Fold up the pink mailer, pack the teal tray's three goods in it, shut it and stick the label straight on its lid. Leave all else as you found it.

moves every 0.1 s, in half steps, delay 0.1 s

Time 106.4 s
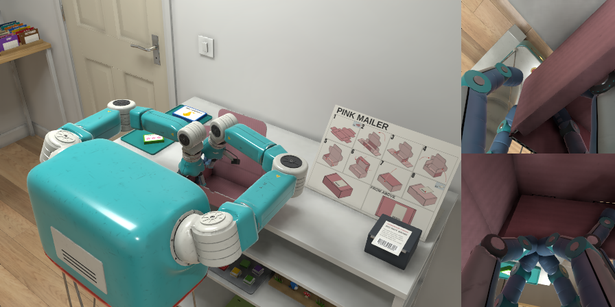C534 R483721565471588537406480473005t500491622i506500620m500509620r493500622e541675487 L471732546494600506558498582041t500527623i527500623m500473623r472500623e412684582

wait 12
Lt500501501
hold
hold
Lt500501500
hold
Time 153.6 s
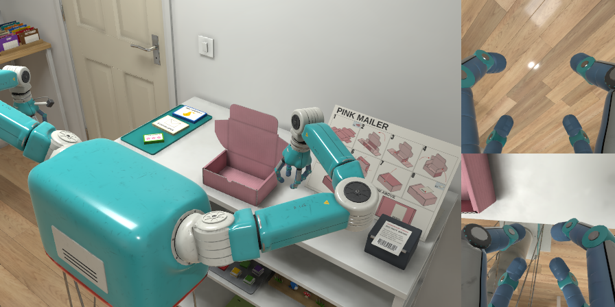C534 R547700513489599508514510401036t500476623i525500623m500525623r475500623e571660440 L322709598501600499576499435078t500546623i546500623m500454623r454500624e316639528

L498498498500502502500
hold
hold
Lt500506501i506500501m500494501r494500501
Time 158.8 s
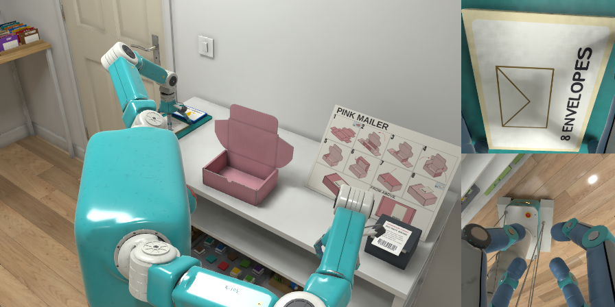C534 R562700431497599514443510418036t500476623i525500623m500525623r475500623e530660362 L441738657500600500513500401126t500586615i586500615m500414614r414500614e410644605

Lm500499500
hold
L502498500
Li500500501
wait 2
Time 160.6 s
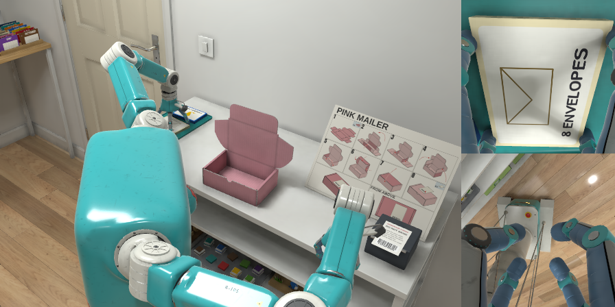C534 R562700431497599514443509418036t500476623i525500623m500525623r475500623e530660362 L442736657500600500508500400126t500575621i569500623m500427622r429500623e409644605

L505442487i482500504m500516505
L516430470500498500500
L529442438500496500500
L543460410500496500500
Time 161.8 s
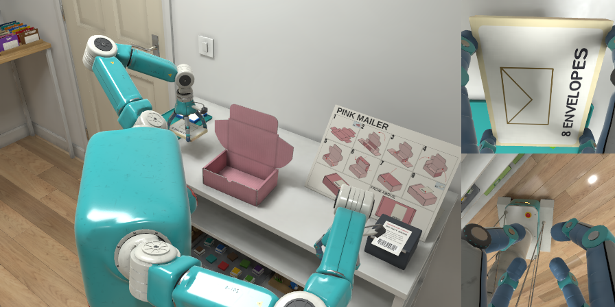C534 R562700431497599514443509418036t500476623i525500623m500525623r475500623e530660362 L463713608500600500516500401126t500575621i569500623m500427622r429500623e398634592

L531494394475496518500i482501504m499516505r521501505e550522548
L547496401476496522500t499492503i482501504m499516505r521501505e585530567
L566500413489498517500i482501504m498516505r521501505
L582502426506500507500i482501504m498516504r521501504
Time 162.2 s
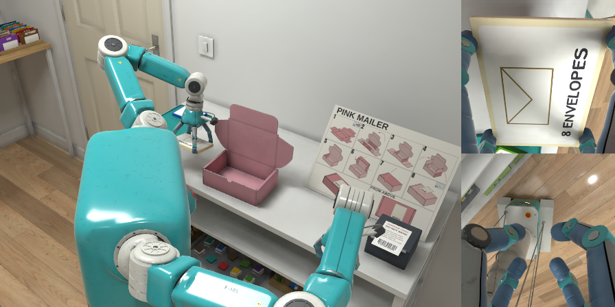C534 R562700431497599514443510418036t500476623i525500623m500525623r475500623e530660362 L471712583487598483521486403126t500575621i569500623m500427622r429500623e409638602

L588502435516500496500t499491503i482502504m498516504r521502504
L591502440518500488500t499491503i482502504m498516504r521502504
L593502442518500480500t499491503i482502504m498515505r521502505
L590502445515500474500t499491503i482502504m498516505r521502505
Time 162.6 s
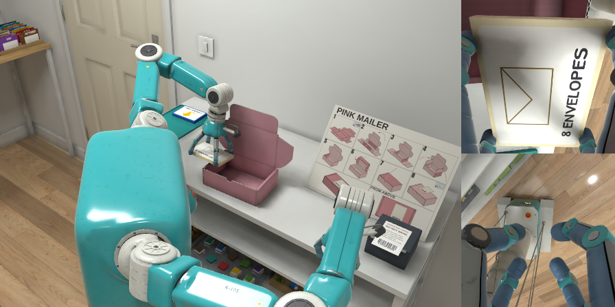C534 R562700431497599514443510418036t500476623i525500623m500525623r475500623e530660362 L490713569488599493520495402126t500575621i569500623m500427622r429500623e438649614

L575500452508500482500t499491503i482502504m498516505r521502505e599530492
L559500462t499491503i483502504m498516505r521502505
L532500478t499491503i483502504m498516505r521502505
L509498494t499491503i483502504m498516505r521502505
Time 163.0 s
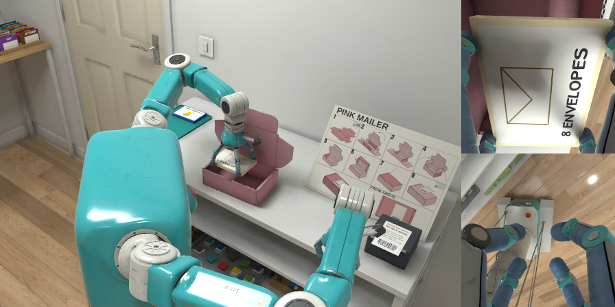C534 R563700431497599514443510418036t500476623i525500623m500525623r475500623e530660362 L508714558500600500520500402126t500575621i569500623m500427622r429500623e460657613

L498496500t499491503i483502504m498516504r521502504
Lt499491503i483502504m498516504r521502504
Lt499491503i483502504m498515504r521502504
Lt499491503i483502504m498515505r521502505
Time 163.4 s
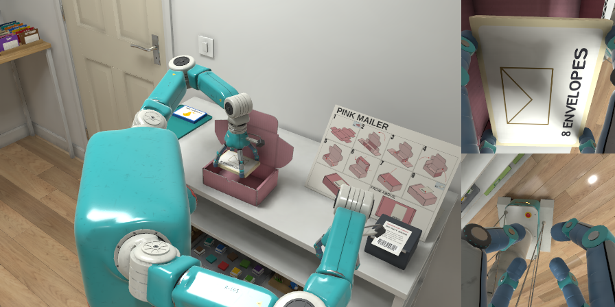C534 R562700431497599514443509418036t500476623i525500623m500525623r475500623e530660362 L509714557500600500520500402126t500575621i569500623m500427622r429500623e462658613

L496498501t499491503i483502504m497515505r521502505
Lt499491503i483502504m497515505r521502505
Lt499491503i483502504m497516504r521502504
Lt499491503i483502504m497516504r521502504
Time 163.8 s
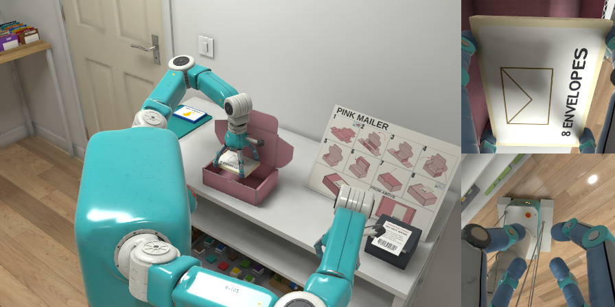C534 R562700431497599514443509418036t500476623i525500623m500525623r475500623e530660362 L509714557500600500520500402126t500575621i569500623m500427622r429500623e462658613

Lt499491503i483502504m497515504r521502504
Lt499491503i483502504m497515505r521502505
L505512505t499491503i483502504m497515505r521502505
L521536512t499490503i483502504m497515505r521502505
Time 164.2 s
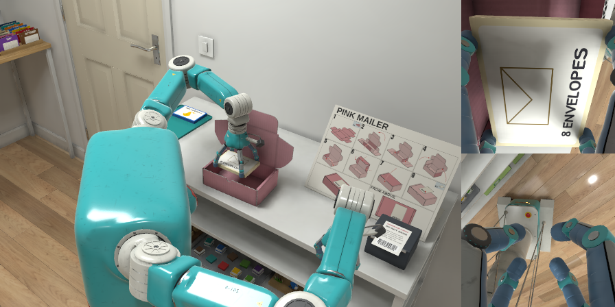C534 R563700431497599514443509418036t500476623i525500623m500525623r475500623e530660362 L509714557500600500520500402126t500575621i569500623m500427622r429500623e462658613

L523558511t499490503i483502504m497515504r521502505
L511568504t499491503i483502504m497515504r521502505
L500568500t499491503i483502504m497515504r521502504
L496566499t499491503i484503504m497515504r521503504
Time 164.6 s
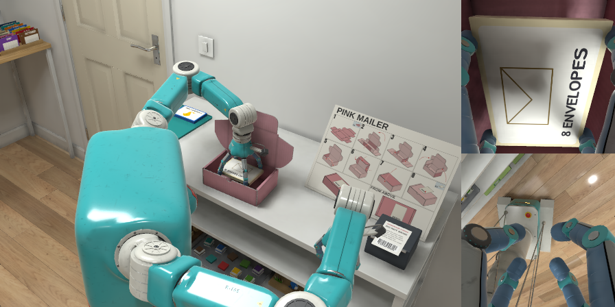C534 R563700431497599514443509418036t500476623i525500623m500525623r475500623e530660362 L513726559499600500520500402126t500575621i569500623m500427622r429500623e464664613

L495548497t499495502i492501503m499507503r511501503
L498520498t500501500i499500500m500500501r499500500
Lt500501500i501500500m500499500r498500500
Lt500502499i502500500m500498499r498500500
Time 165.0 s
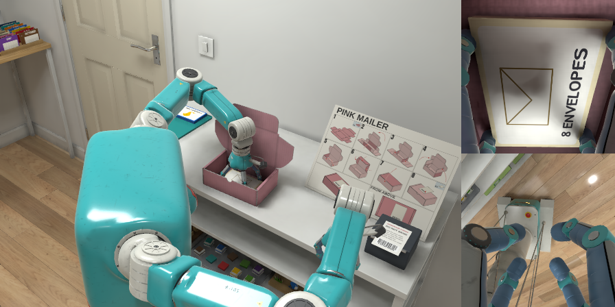C534 R562700431497599514443509418036t500476623i525500623m500525623r475500623e530660362 L513736559500600500520500402126t500576621i571500623m500425622r428500623e466669613

Lt500503498i503500499m500498498r498500499
Lt500506496i508500496m500494496r494500496
Lt500508495i512500493m500491494r490500494
Lt500504498m500493496r492500495
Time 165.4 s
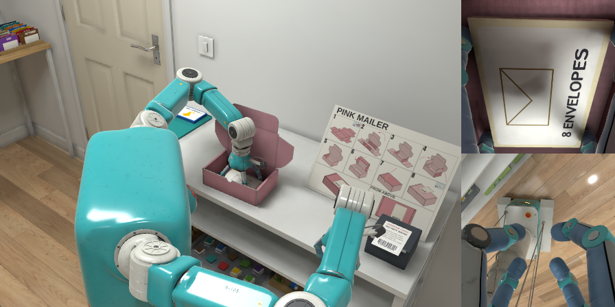C534 R563700431497599514443509418036t500476623i525500623m500525623r475500623e530660362 L513737559500600500520500402126t500580619i575500622m500422620r424500621e466669613

Lt500501500i504500498m500498499r496500498
Lt500498501
hold
Lr501500500
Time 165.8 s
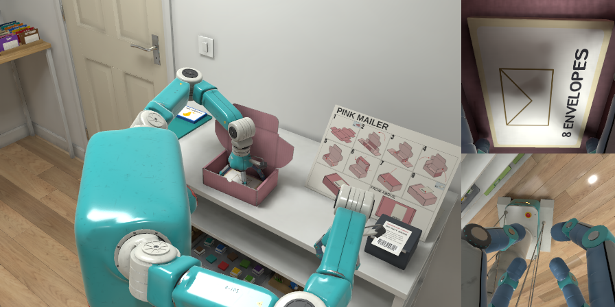C534 R563700431497599514443509418036t500476623i525500623m500525623r475500623e530660362 L513737559500600500520500402126t500584617i584500617m500416617r417500617e466669613

L498486500
L498468500
L500444500
L500424500
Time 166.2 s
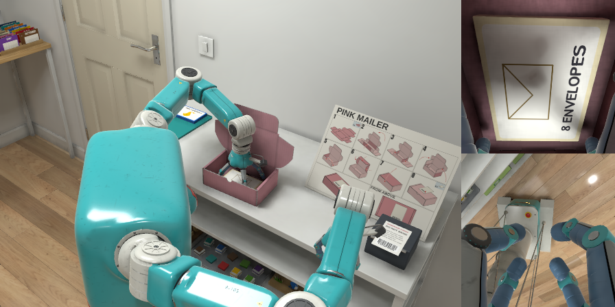C534 R563700431497599514443509418036t500476623i525500623m500525623r475500623e530660362 L513734559500600500520500402126t500583617i583500617m500417617r418500617e465668613

L491414490e495458497
L482412473e503458493
L458432487499500504500
L424464526496500509500
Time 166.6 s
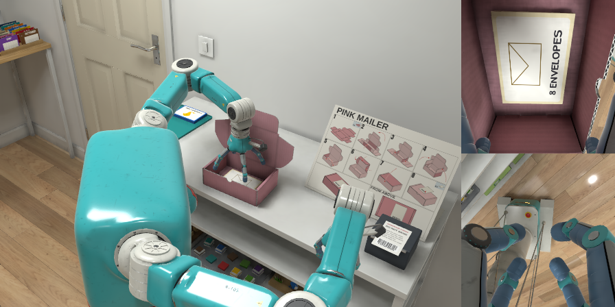C534 R562700431497599514443509418036t500476623i525500623m500525623r475500623e530660362 L511716557500600500520500402126t500583617i583500617m500417617r418500617e464659612

L402486555491500516500
L395492563485500524500
L397492562479500523500
L400490566477498516500
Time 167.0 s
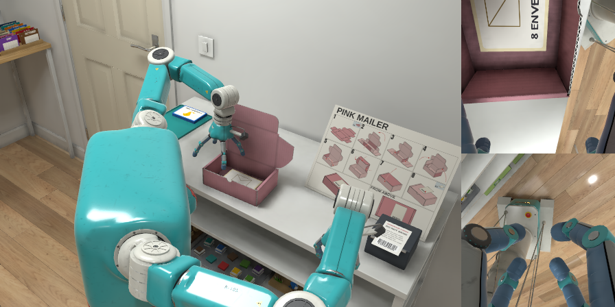C534 R562700431497599514443509418036t500476623i525500623m500525623r475500623e530660362 L491711566488599493520496402126t500583617i583500617m500417617r418500617e441650614

L404490573482498504500e355440441
L414490583495500489500e364450424
L432490596512500479500
L452490605531502474500
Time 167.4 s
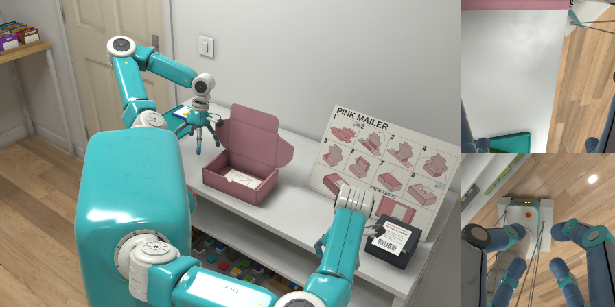C534 R562700431497599514443509418036t500476623i525500623m500525623r475500623e530660362 L470710582486597481521484404126t500583617i583500617m500417617r418500617e409637601

L470490613532502480500
L483490617519502492500
L497494620508502498500t500499501i496500502m500504502r501500501
L505496622t500496502i490500504m500509504r506500503e526516533
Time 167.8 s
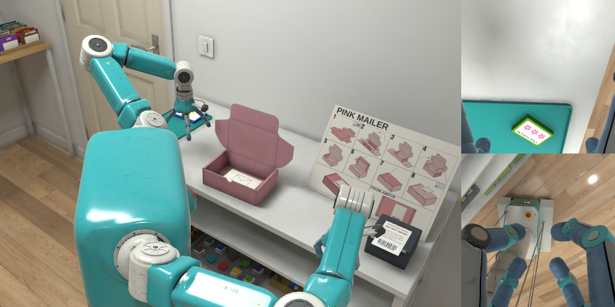C534 R562700431497599514443510418036t500476623i525500623m500525623r475500623e530660362 L463708607500600499519499402126t500583617i583500617m500417617r418500617e396633590

L511498619t500499500i497500501m500503501r501500500e534522541
L515498618t500501500i503500499m500497499r499500500
L518500617i505500498r497500499
L520500614502502500500
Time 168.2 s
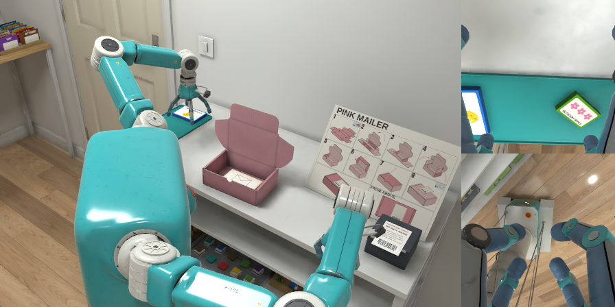C534 R562700431497599514443510418036t500476623i525500623m500525623r475500623e530660362 L465708633500600499519499402126t500581618i579500619m500421619r420500618e404637598

L522500616i501500499
L522500616
L520500604
L515500585
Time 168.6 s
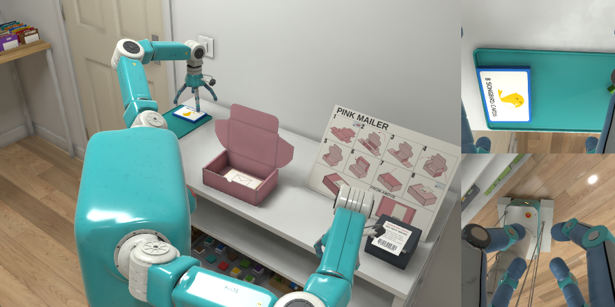C534 R562700431497599514443510418036t500476623i525500623m500525623r475500623e530660362 L469708659500600499518499402126t500582618i581500618m500417618r418500618e419643608

L510500555
L503498522
hold
hold
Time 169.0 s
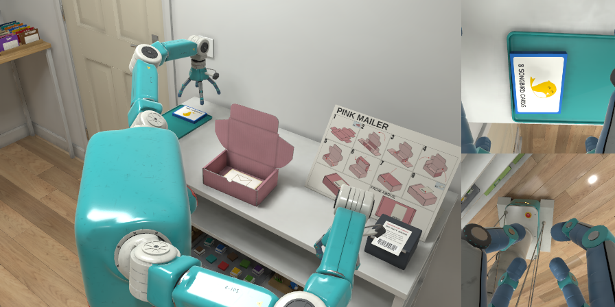C534 R563700431497599514443509418036t500476623i525500623m500525623r475500623e530660362 L472709671500600499518499402126t500582618i582500618m500417618r418500618e429649613

L500498500
L492512508t500499501i499500501m500501501r501500501
L473536518504500499500
L457554526503500497500t500498501m500502501
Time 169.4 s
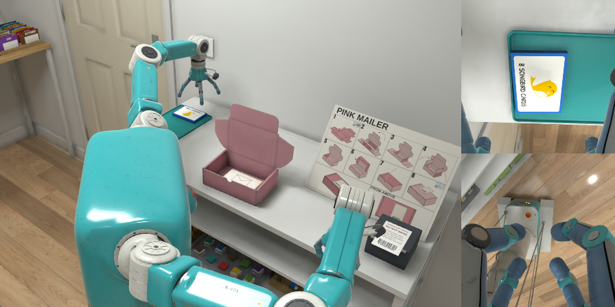C534 R563700431497599514443509418036t500476623i525500623m500525623r475500623e530660362 L471710672500600500518500402126t500582618i582500618m500418618r418500618e430649613

L449564530503500497500t500499500
L457568526503500497500r501500500
L473566516503500497500
L483562508
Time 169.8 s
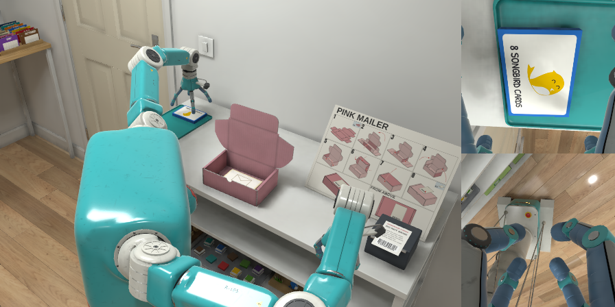C534 R562700431497599514443510418036t500476623i525500623m500525623r475500623e530660362 L462724678502600503517502402126t500580619i581500618m500420619r419500618e430651614

L492556502
L498538500
hold
L498500498
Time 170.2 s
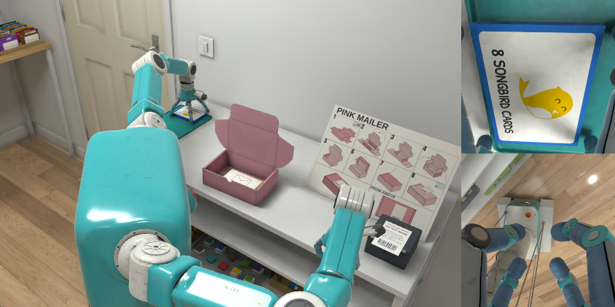C534 R562700431497599514443509418036t500476623i525500623m500525623r475500623e530660362 L460736679503600504518503402126t500581619i581500619m500420619r420500618e433656615

hold
hold
L500494502t500496503i495500503m500505503r503500503
L500492502502502500500t500491505i491500505m500509505r508500505
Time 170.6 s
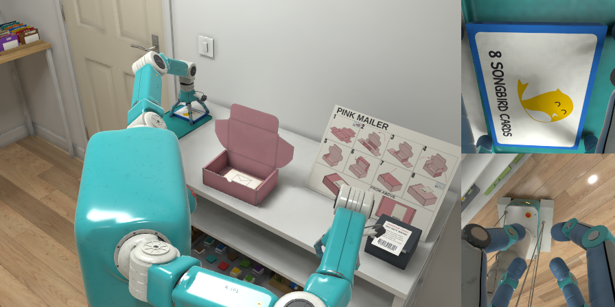C534 R562700431497599514443509418036t500476623i525500623m500525623r475500623e530660362 L460736679503600504517503402126t500581619i581500619m500419619r420500618e432656615

L500494502t500488504i487500504m500513504r512500504
L498494500t500490502i487500502m500513502r515500502
Li489500501m500512501r511500501
Lt500502499i493500503m500506503r506500503
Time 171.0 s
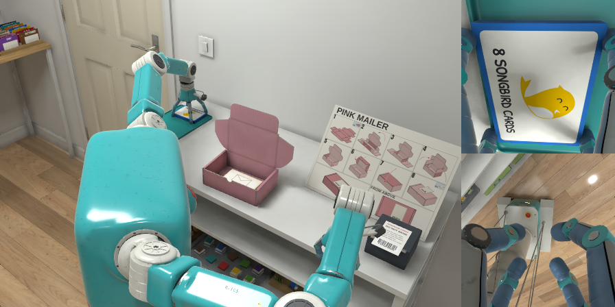C534 R562700431497599514443509418036t500476623i525500623m500525623r475500623e530660362 L460735680503600505517504401126t500571623i571500622m500429622r429500622e432655615

Lt500497502i487500505m500513505r514500506
L500494500t500492503i480500506m500520506r521500506
L500480500t500491503i481500505m500519505
L500462498
